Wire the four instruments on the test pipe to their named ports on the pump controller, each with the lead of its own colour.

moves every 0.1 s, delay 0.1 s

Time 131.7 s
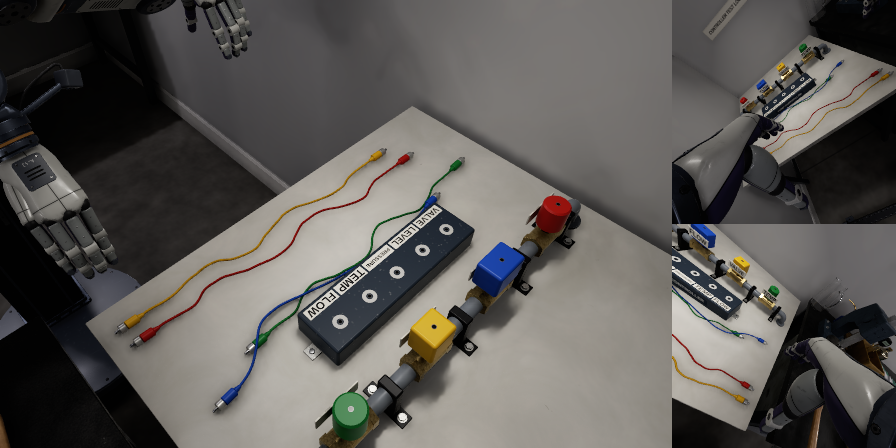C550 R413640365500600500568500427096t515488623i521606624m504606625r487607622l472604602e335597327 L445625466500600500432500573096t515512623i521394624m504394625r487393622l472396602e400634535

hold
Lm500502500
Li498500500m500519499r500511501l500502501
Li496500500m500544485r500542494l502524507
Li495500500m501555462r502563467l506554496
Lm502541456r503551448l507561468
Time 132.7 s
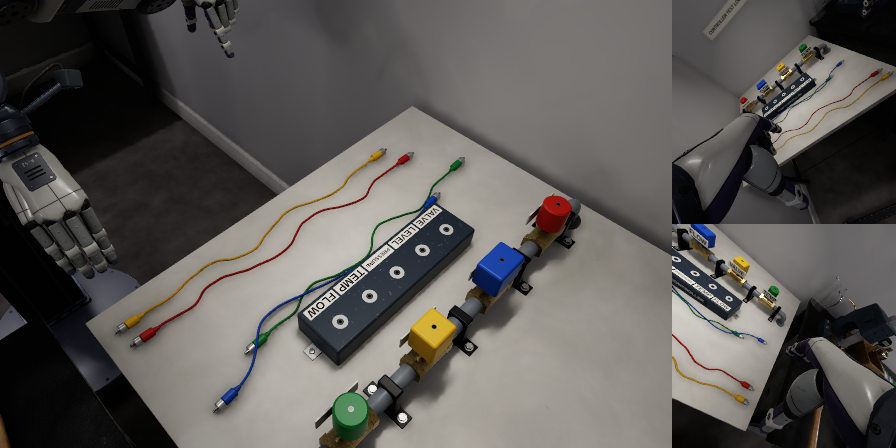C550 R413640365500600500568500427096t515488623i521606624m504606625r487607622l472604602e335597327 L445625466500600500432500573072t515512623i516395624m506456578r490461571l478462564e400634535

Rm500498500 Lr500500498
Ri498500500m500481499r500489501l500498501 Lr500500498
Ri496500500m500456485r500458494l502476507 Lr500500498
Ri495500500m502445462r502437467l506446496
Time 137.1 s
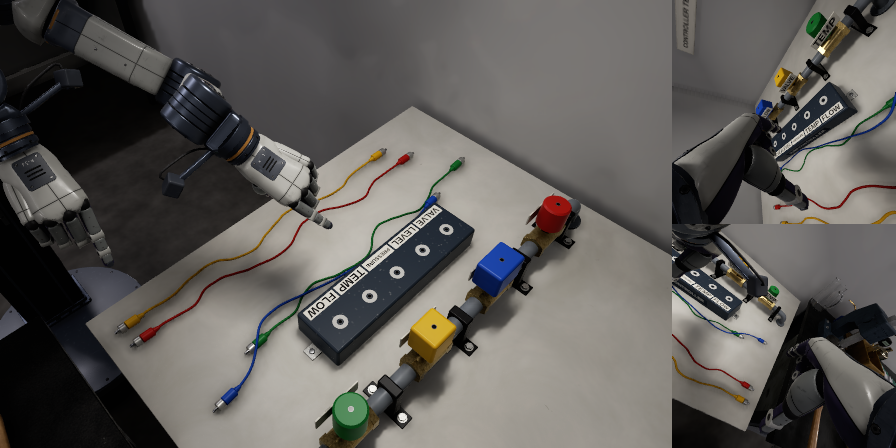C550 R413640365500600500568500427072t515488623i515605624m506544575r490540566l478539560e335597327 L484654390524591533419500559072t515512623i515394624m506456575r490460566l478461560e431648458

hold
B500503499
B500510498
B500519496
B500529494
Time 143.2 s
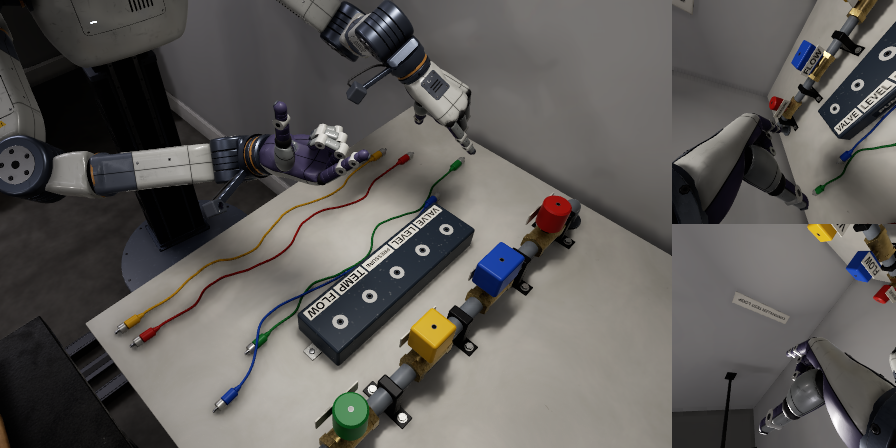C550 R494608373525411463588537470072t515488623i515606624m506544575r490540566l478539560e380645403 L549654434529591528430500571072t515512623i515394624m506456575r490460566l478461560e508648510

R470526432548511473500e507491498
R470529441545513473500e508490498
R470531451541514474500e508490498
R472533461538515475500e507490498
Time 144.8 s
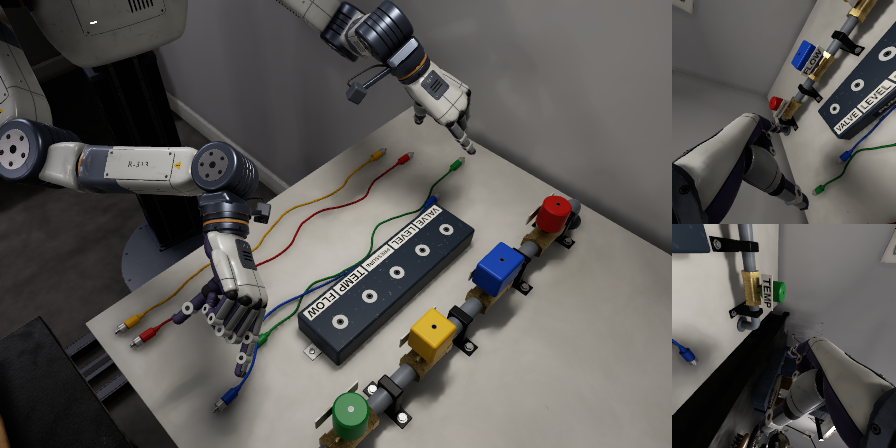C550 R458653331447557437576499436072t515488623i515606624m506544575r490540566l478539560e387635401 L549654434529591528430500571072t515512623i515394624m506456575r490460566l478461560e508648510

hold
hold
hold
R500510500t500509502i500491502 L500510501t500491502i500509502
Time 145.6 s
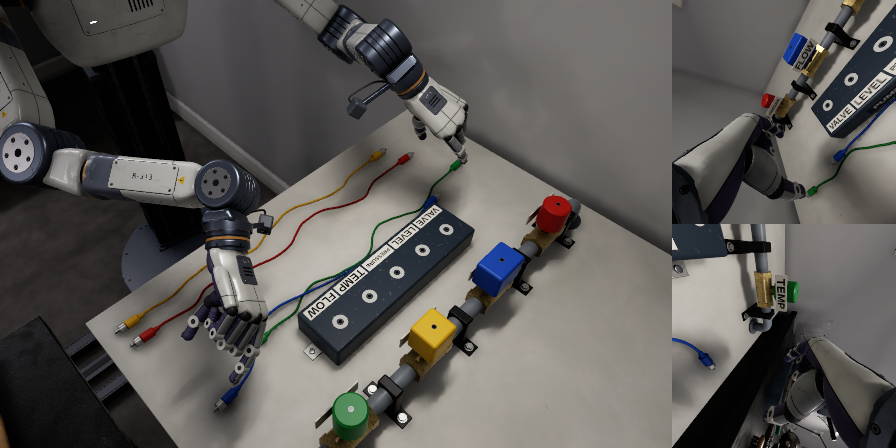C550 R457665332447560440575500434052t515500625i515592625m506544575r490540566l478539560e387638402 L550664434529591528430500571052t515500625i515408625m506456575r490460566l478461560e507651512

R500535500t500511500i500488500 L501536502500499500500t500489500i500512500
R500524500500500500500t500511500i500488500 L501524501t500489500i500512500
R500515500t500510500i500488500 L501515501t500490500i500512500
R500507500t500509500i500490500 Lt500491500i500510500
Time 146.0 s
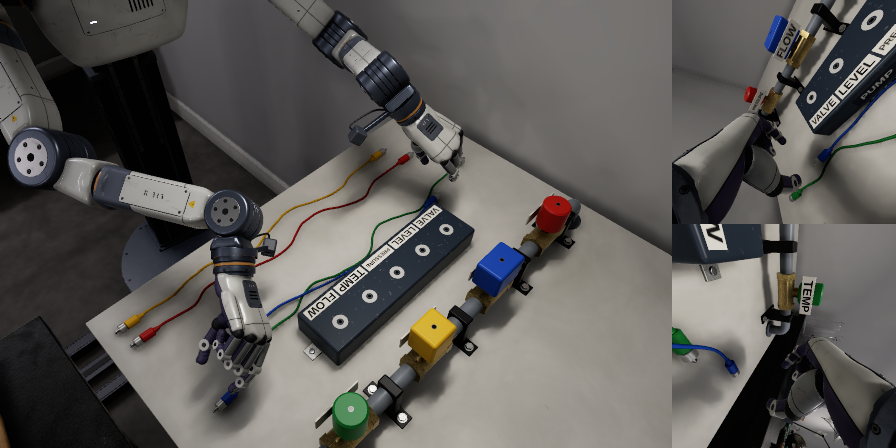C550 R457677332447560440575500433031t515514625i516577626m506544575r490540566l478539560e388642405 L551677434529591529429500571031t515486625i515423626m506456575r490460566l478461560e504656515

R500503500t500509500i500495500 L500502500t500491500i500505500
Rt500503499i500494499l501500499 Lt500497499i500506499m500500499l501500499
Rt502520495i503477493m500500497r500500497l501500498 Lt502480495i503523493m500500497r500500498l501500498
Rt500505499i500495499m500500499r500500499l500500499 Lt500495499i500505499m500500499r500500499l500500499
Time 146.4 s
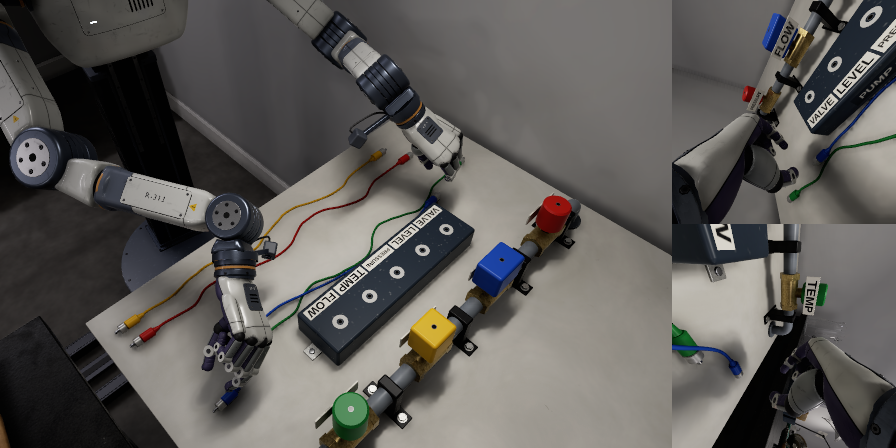C550 R457678332447560440575500433017t515523624i516567625m506544574r490540566l479539560e388643406 L551678434529591529429500571018t515477624i516433625m506456574r490460566l479461560e503656516

Rt501518495i501485495m500500498r500500498l500500498 Lt501482495i502514495m500500498r500500498l500500498
Rt499493502i498513503m500500502r500500501l500500501 Lt499507502i498487503m500500502r500500501l500500501
Li498489503
Rt499489503 Lt499511503
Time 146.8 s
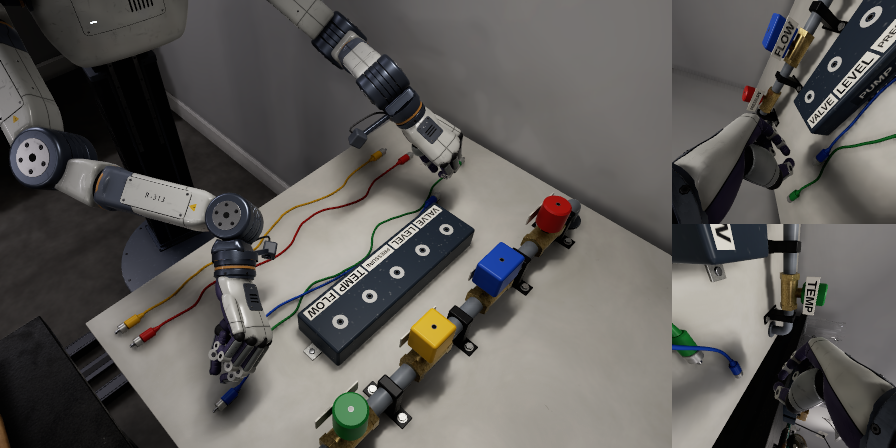C550 R457678332447560440575500433003t516533622i516560623m506544574r490540565l479539559e388643406 L551678434529591529429500571004t516467622i517440623m506456573r490460565l479461559e503656516

R500502500 L500506500t500499500i499500500
R500506500 L499516501500498500500t501489498i501510498m500500498r500500498l500500498
R500511500 L498528501500497500500t500494499i500504499m500500499r500500499l501500500
R500514500 L498536501500496500500t500491498i501507498m500500498r500500498l501500498
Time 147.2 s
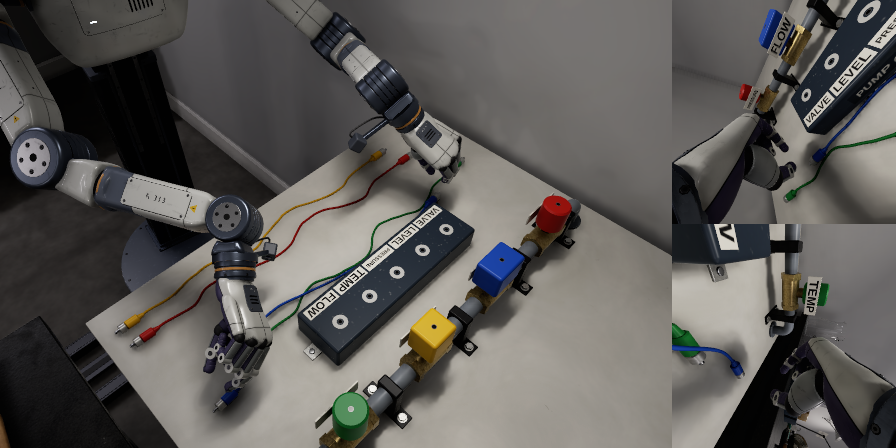C550 R457680331447560440575500433015t515525624i516568625m506544575r490540566l479539559e388643406 L550682435528591529428500570004t516467623i516439624m506456573r490460565l478461559e503657516

R499517500 L499536500500496500500t499506502i499495502m500500501r500500501l500500501
R500520501 L499529500i499495502l500500501
R499522500500499500500 L500520500
R500522500 L501513499500502500500
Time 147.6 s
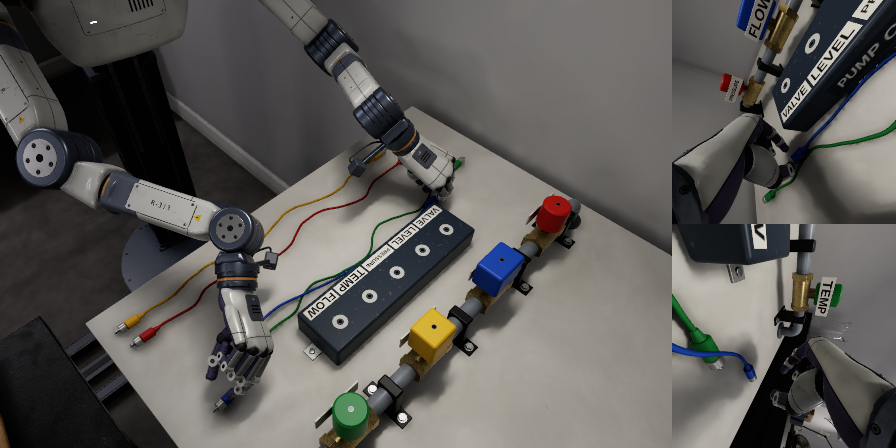C550 R457687332447560440575500434015t515525624i516568625m506544575r490540566l479539559e389644408 L550694435527591530425500567009t515470624i515435626m506456574r490460566l479461559e499661516

R499519500 L503507498500503500500
R500518501 L504502496500504500500
R500516500 L505500496500505500500
R500514500 L505500496500505500500
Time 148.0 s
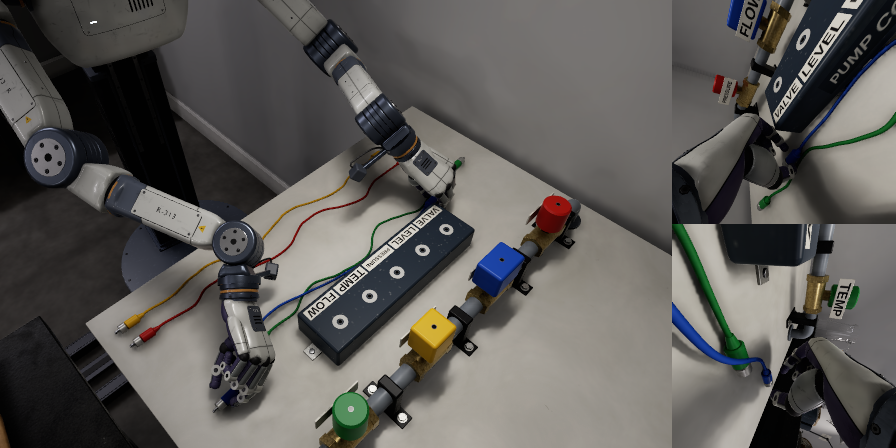C550 R457694332447560440575500434015t515525624i516568625m506544575r490540566l479539559e391646410 L551697434528591529428500570011t515472625i515435626m506456574r490460566l479461559e499661516

R500511500 L505501496500504500500
R500509500e502498500 L503503497500503500500
R500507500e501496498 L502504498
R500504499e501496498 L501506499
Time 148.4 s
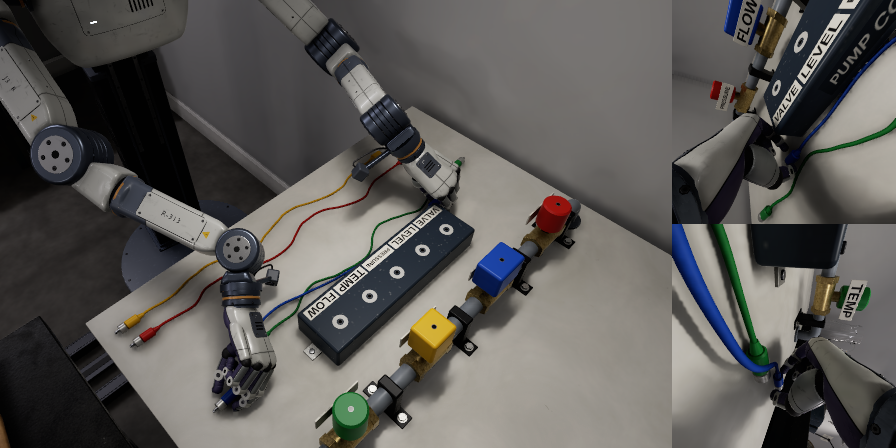C550 R457699332447560440575500434015t515525624i516568625m506544575r490540566l479539559e392646412 L553698432530591528432500573011t515472625i515435626m506456574r490460566l479461559e499661516

R500502500e501497499 L500505500
hold
L500504500
hold
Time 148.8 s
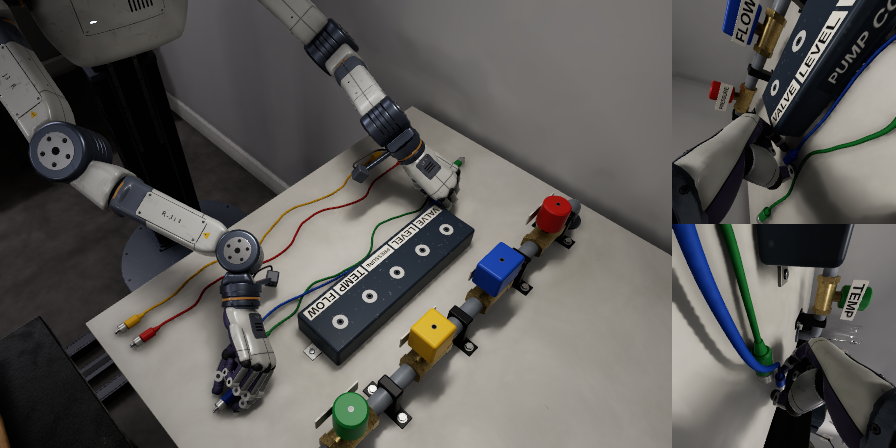C550 R457699332447560440575500434015t515525624i515568625m506544575r490540566l479539559e393645411 L553698432530591528432500573011t514471625i515435626m506456574r490460566l479461559e499661516

Ri499500501 L500504500500501500500t501500500
Li500499499
Rt501500500
hold
hold
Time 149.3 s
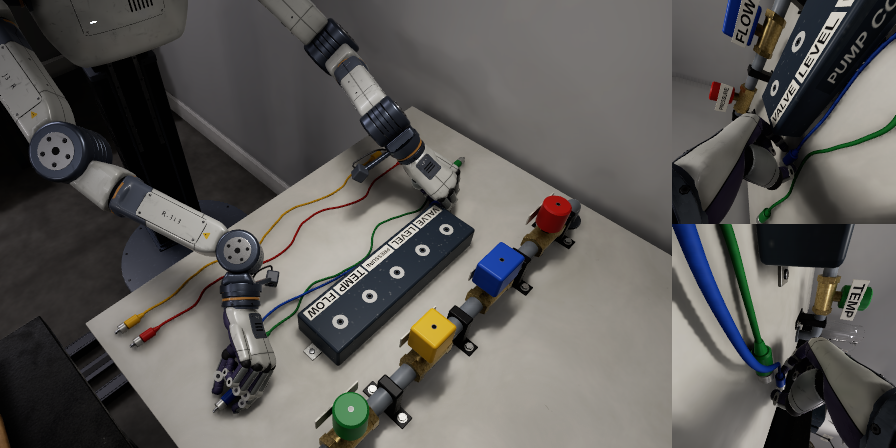C550 R457699332447560440575500434015t514525624i515569626m506544575r490540566l479539559e393645411 L553698432530591527433500574011t514472624i515435625m506456574r490460566l479461559e499661516

R500500499 L500502500t502500500
R500498499i500499499 L500501500i500500501
hold
R501500500 Lt502500500
Lt502500499
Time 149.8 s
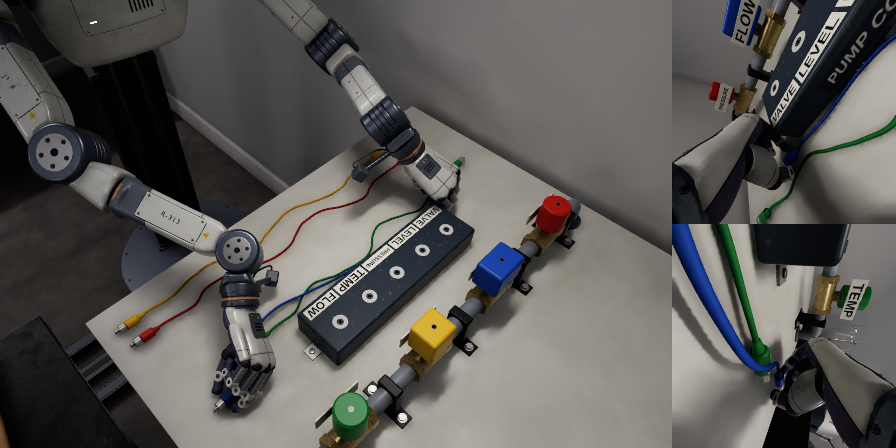C550 R457699332447560440575500434015t515525624i515568625m506544575r490540566l479539559e392645410 L553698432530591527433500574011t514472624i515434625m506456574r490460566l479461559e499661516

Rt500505500i500496500 Lt501495500i501506500
L500502500
Ri500496500 Li501507500
Rt499504500i500496500 Lt500496500i501507500
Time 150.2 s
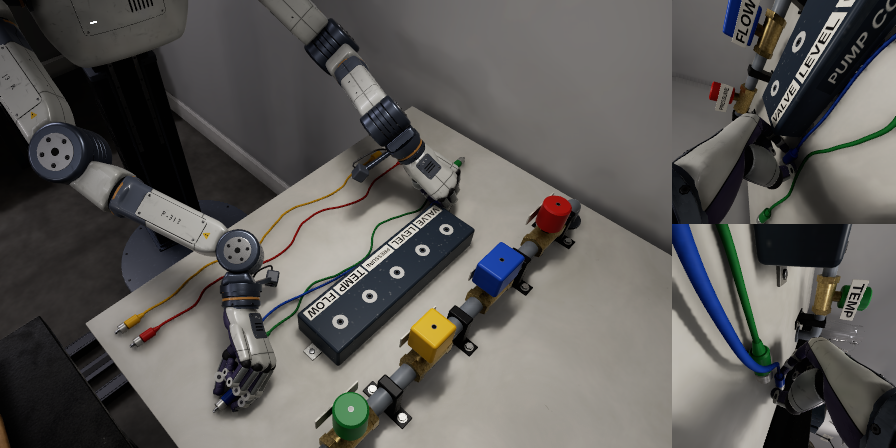C550 R457699332447560440575500434010t515529624i515565625m506544575r490540566l479539559e393645411 L553698432530591527433500574007t515469624i515438626m506456574r490460566l479461559e499661516

Rt499504500i500496500 Lt500495500i501507500
Rt500504500i501496500 Lt500496499i501507498
Rt500504500i500495500 Lt501489496i502513495m500500497r500499498l500500498
Rt501503499i501496499m500500499 Lt502482493i504519492r500500497l501500497
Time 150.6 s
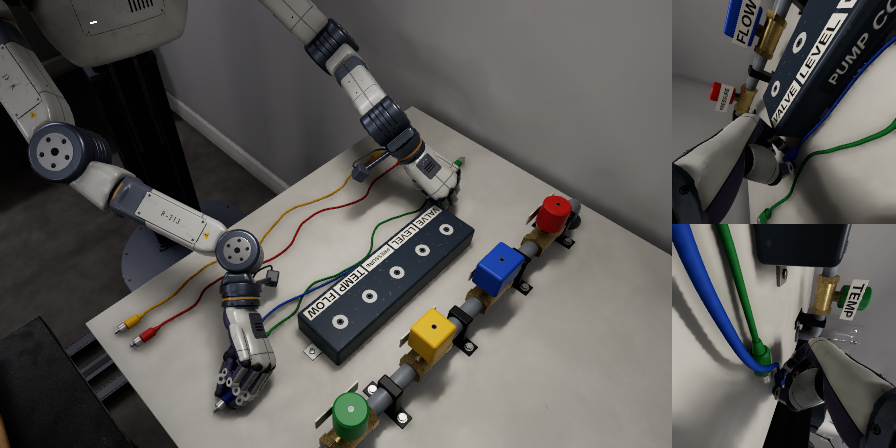C550 R457699332447560440575500434005t515533624i515562625m506544575r490540566l479539559e393645411 L553698432531591527433501574004t515467625i516440627m506456574r490460566l479461559e499661516

Rt501510496i501490496m500500497r500501498l500500498 Lt502481493m500500497
Rt502517494i503484494r500500497l501500497 Lt502480493i503520492m500500497r500500497l501499497
Rt502518494i503484494m500500497 Lm500500497r500500497
Ri503484494m500500497r500500497l501501497 Lm500500497l500500498
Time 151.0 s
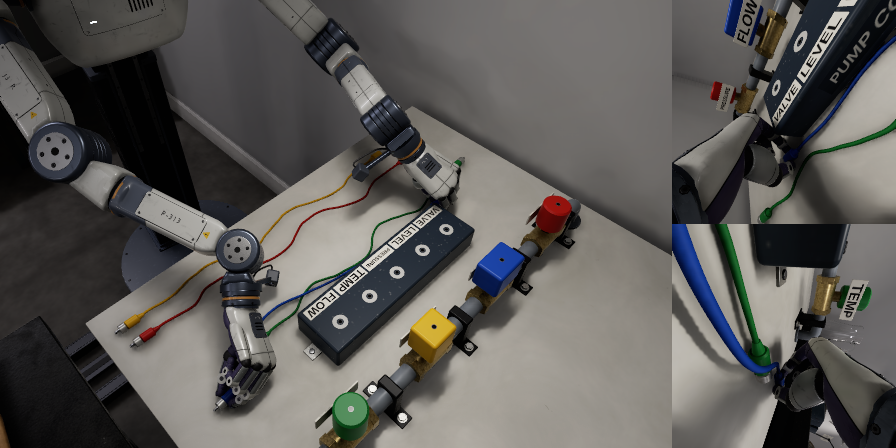C550 R457699332447560440575500434003t515534624i516559625m506544572r490541564l479539558e393645411 L553698432531591527433501574002t515466624i518442626m506456570r490460563l479461556e499661517

Rm500500497r500500497 Li503519492m500500497r500500497l500500498
Rm500500497l500500498
Rm500500497r500500497l500500498 Lm500500497r500499497l500499498
hold
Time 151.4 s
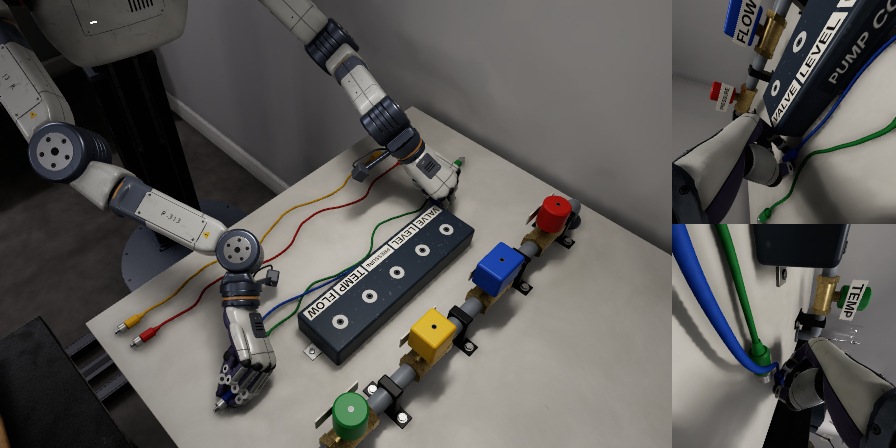C550 R457699332447560440575500434002t515534624i516559625m506544569r490540561l479540555e393645411 L553698432531591527433501574003t515466624i517442626m507456567r490460559l479460554e499661517

Rm500500497r500501497l500501498 Lt504481493m500500497l500499498
R500501499 Lm500499498r500499499
Rm500500497l500501498
Rr500501499
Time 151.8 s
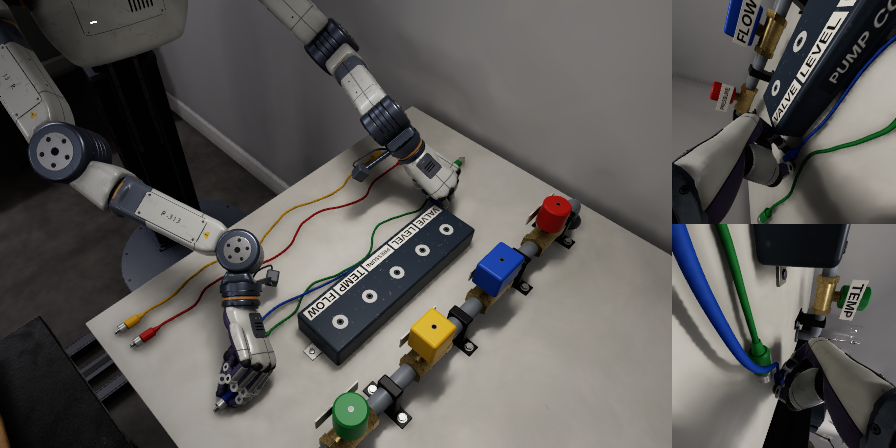C550 R457699332447560440575500434002t515534624i516559625m506544565r490541558l478541552e393645411 L553698432531591527433501574003t516466624i518442626m507456563r490459557l478459551e499661517

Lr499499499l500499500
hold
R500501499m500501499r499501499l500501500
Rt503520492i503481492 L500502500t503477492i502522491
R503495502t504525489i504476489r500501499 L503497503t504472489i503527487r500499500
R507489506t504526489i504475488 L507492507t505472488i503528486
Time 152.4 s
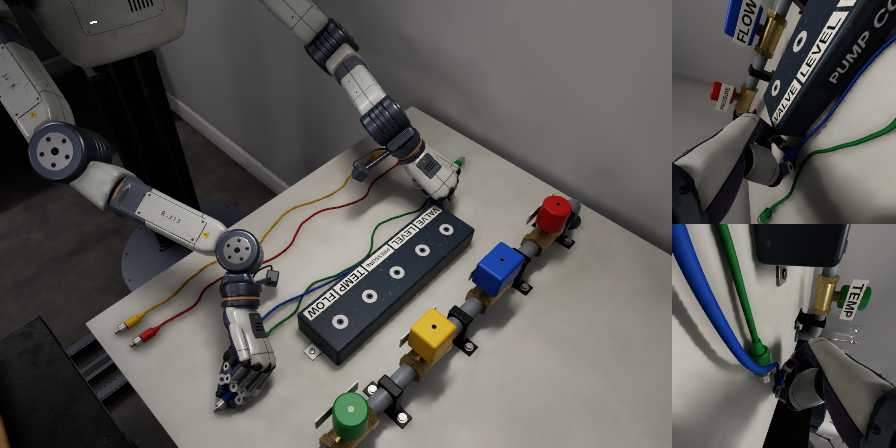C550 R457699332447560440575500434002t515534624i516559625m506545563r490542556l478542551e393645411 L553698432531591527433501574003t516466624i518442626m507455563r490458556l478458551e499661517

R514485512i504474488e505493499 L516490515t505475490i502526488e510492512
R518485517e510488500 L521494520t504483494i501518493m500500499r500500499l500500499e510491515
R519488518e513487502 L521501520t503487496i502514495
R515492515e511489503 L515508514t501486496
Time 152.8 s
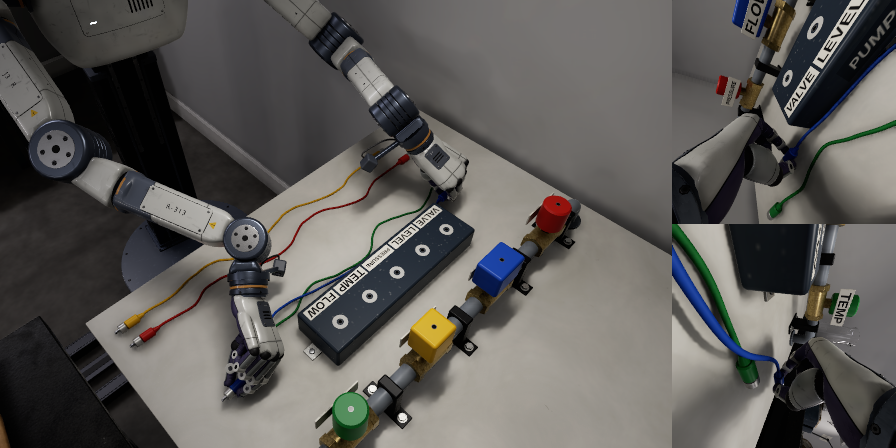C550 R461694335447560440575500434002t515535624i517559625m506545563r490543556l478542551e394642410 L558695437530591528433500574003t517466624i516442626m507455563r490457556l478458551e502658521

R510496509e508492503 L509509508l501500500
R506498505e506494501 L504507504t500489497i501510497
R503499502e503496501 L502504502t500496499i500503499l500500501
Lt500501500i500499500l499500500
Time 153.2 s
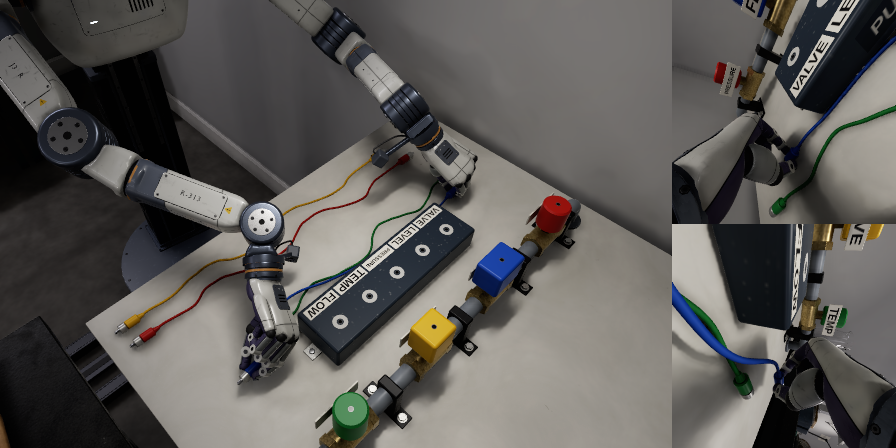C550 R466692340447560440575500434002t515535624i517559625m506545563r490543556l478542551e398639411 L563698441530591527433500574003t518467625i516442626m507455562r490457555l478458550e503658523

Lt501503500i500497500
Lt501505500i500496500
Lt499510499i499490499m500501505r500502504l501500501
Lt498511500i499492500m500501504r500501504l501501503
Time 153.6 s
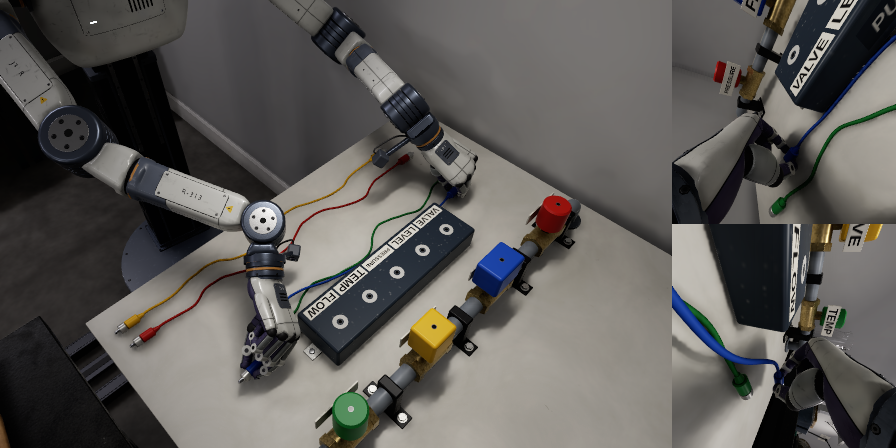C550 R467692340447560440575500434002t515535624i517559625m506545563r490543556l478542551e398638411 L563698441530591527433500574007t518468624i516438626m507455562r490457555l477458550e503658524

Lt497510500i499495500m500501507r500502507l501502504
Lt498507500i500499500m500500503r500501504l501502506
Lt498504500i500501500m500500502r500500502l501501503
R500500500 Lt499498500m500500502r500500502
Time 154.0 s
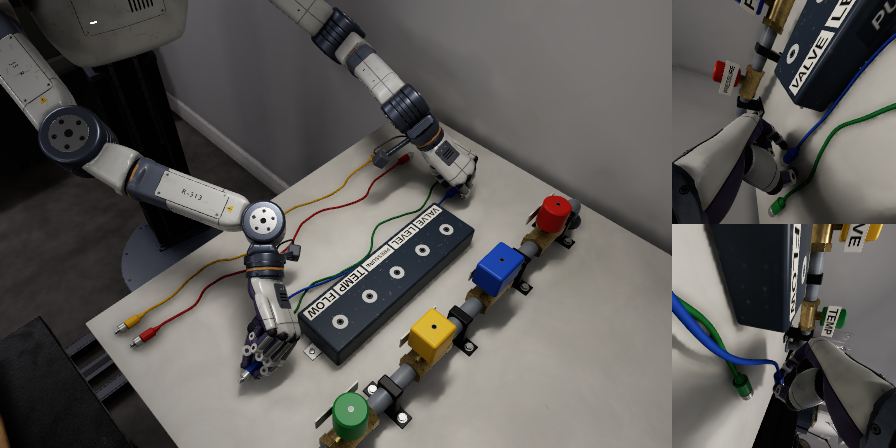C550 R467692340447560440575500434002t515535624i517559625m506545563r490543556l478542551e398638411 L563698441530591527433500574019t515478624i515431626m507456568r490459561l478460554e503658524

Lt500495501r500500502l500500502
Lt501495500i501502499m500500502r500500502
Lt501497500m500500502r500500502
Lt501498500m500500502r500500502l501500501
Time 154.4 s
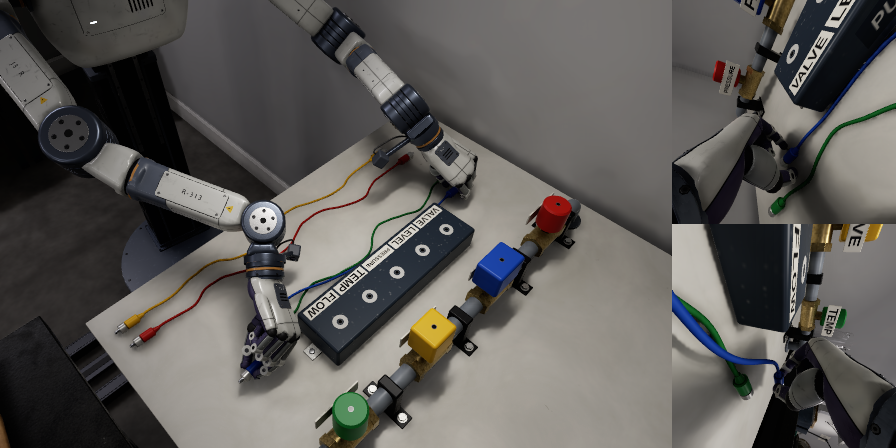C550 R467692340447560440575500434002t515535624i517559625m506545563r490543556l478542551e398638411 L563698441530591527433500574019t514477624i515431626m507457570r490460564l478460557e503658524

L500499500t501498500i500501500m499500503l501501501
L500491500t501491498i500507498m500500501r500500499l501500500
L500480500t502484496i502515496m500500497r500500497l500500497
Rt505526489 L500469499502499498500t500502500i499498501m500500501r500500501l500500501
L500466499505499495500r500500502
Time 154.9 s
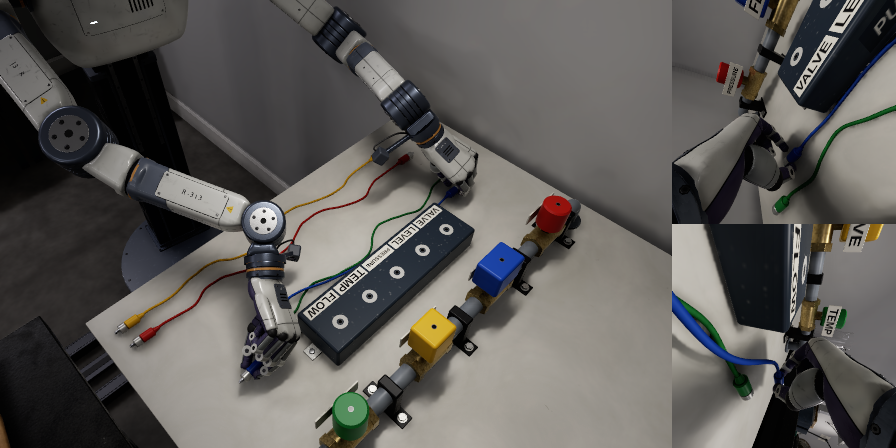C550 R467692340447560440575500434002t515535624i517559625m506545563r490543556l478542551e398638411 L563695441530591527433500574005t515468623i516439623m507457572r490460565l479460558e504657524

L499473498508500492500m500500502r500500502l500500502
L498483498510500489500m500500501
L497491498512500487500
L498492497512500487500i500499500
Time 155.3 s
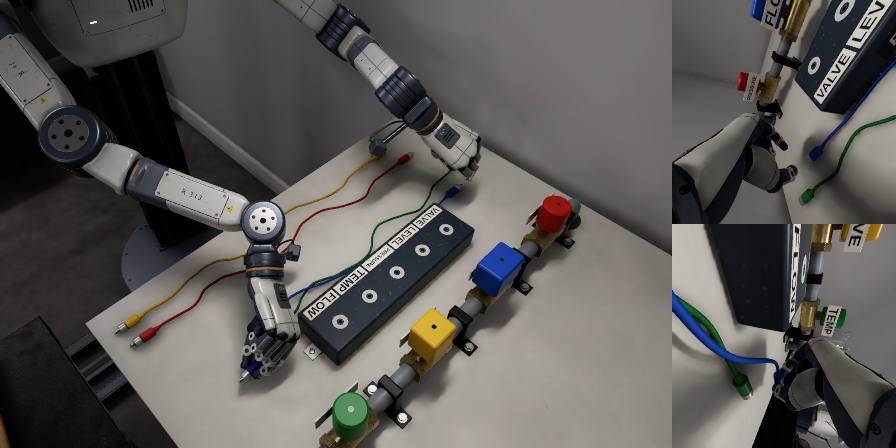C550 R466692340447560440575500434002t516535624i517559625m506545563r490543556l478542551e398638411 L563684441539585536432500574015t515475624i515432625m506457574r490460566l478461560e506655521

L498493498513500487500
L498493498512500488500
L498495499510500490500
L499497499508500492500
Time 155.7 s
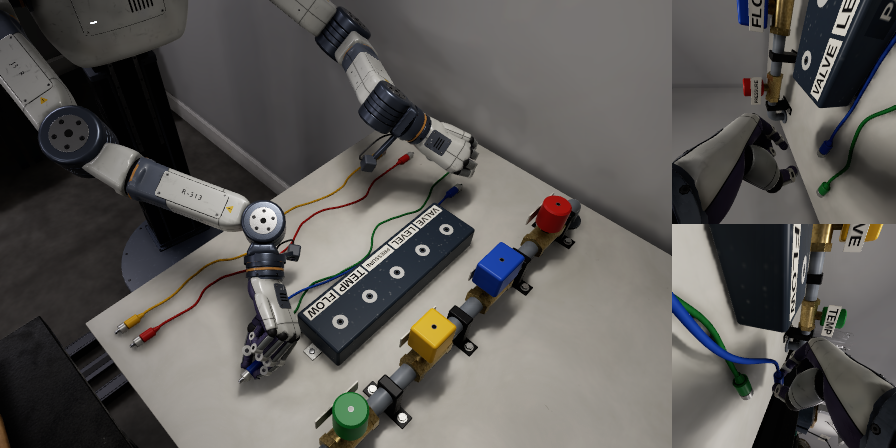C550 R467692340447560440575500434002t516535624i517559625m506545563r490543556l478542551e398638411 L562681441553570549432500574016t515475624i515432625m506457574r490460566l478461560e505654516

L500498500505500494500
L500498499503500496500
L500499500
hold
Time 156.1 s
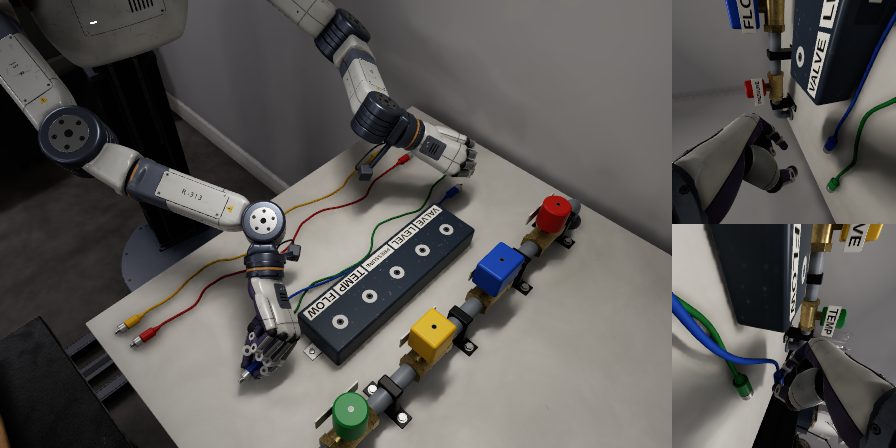C550 R467692340447560440575500434002t516535624i517559625m506545563r490543556l478542551e398638411 L563679441559561554432500574016t515475624i515432625m506457574r490460566l478461560e505654514

hold
hold
hold
L500510500500501500500
L499521500500502500500
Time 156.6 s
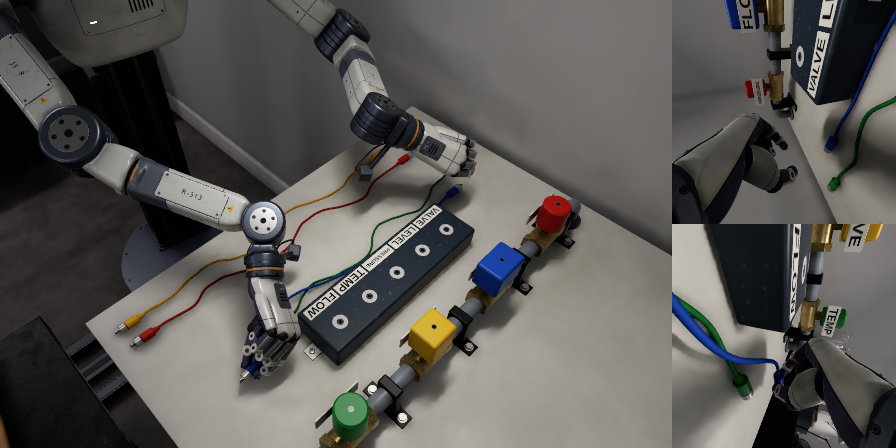C550 R467692340447560440575500434002t516535624i517559625m506545563r490543556l478542551e398638411 L563679441559560554432500574016t515475624i515432625m506457574r490460566l478461560e505654514

L498532500500503500500
L499536499e494507503
L499535500500502500500
L499530500
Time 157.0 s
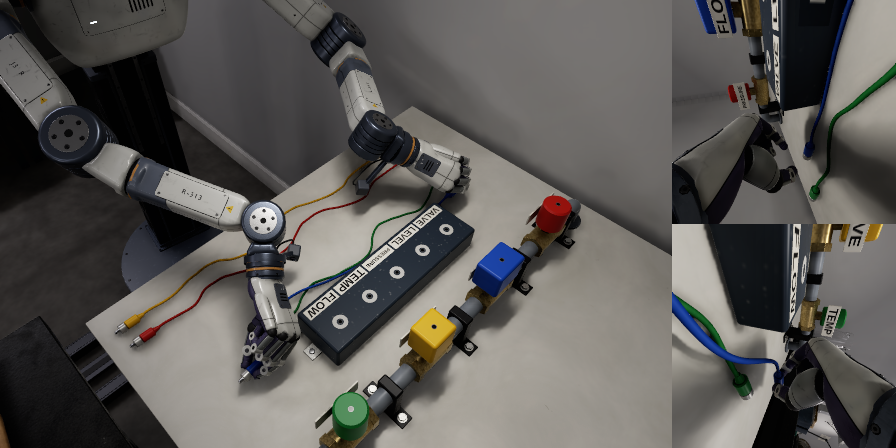C550 R467692340447560440575500434002t516535624i517559625m506545563r490543556l478542551e398638411 L562691441560560552434500576016t515475624i515432625m506457574r490460566l478461560e503657515

L499522500
L500514500
hold
hold
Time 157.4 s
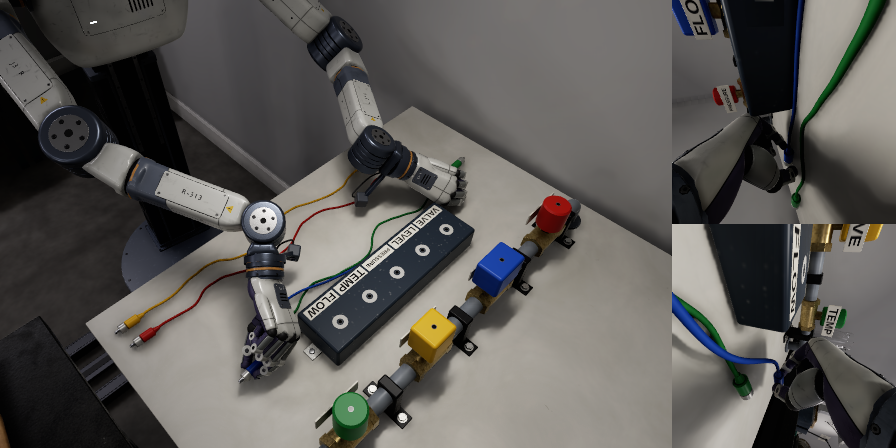C550 R467692340447560440575500434002t516535624i517559625m506545563r490543556l478542551e398638411 L562699441561560552435500576016t515475624i515432625m506457574r490460566l478461560e501659515

L499501499
Lt500496500i500505500
hold
Li501506500
Lt501496501i501507500
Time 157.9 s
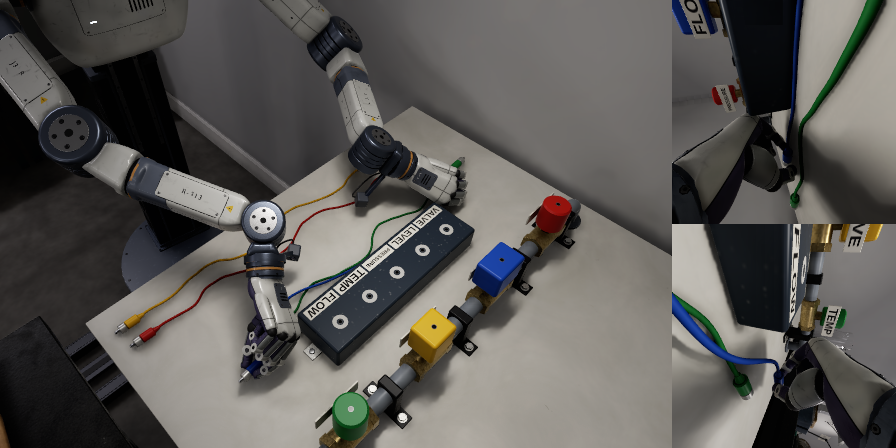C550 R467692340447560440575500434002t516535624i517559625m506545563r490543556l478542551e398638411 L562699441561560552435500576014t514474624i515433626m506457574r490460566l478461560e501659515

Li501507500
Lt501496500i501508499
Lt500494499i501508499
Lt500494499i501508499
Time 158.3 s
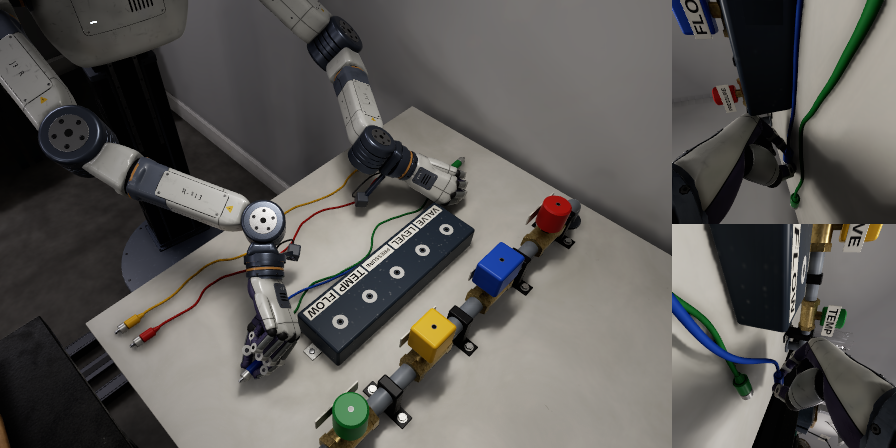C550 R467692340447560440575500434002t516535624i517559625m506545563r490543556l478542551e398638411 L562699441561560552435501576006t515469625i515440626m506457574r490460566l478461560e501659515

Lt501495499i501507498
Lt501488496i502513495m500500498r500500497l501500498
Lt502481494i503519492m500500497
Lt502481493i504520491m500500497r500500497l501500497
